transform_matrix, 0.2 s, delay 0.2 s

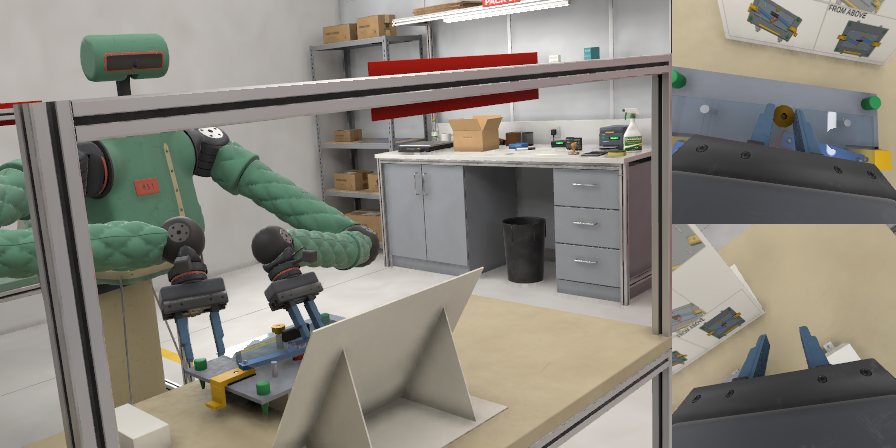R 770 -466 184, 46 -28 -84, -52 -85 0, 43. L 759 -158 118, 58 -16 -80, -27 -96 0, 27. Base. Camera 1702 -1301 616, -59 78 -18, 80 59 -8
right matrix: 0.716 -0.525 0.461 0.770 -0.441 -0.851 -0.285 -0.466 0.542 0.000 -0.840 0.184; gripper: 0.043
left matrix: 0.768 -0.274 0.579 0.759 -0.219 -0.962 -0.164 -0.158 0.602 -0.001 -0.798 0.118; gripper: 0.027
base: 0.000 0.000 0.000

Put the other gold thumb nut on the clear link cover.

right matrix: 0.715 -0.525 0.461 0.770 -0.441 -0.851 -0.285 -0.466 0.542 0.000 -0.840 0.184
left matrix: 0.772 -0.274 0.573 0.758 -0.218 -0.962 -0.166 -0.158 0.597 0.004 -0.803 0.115; gripper: 0.044
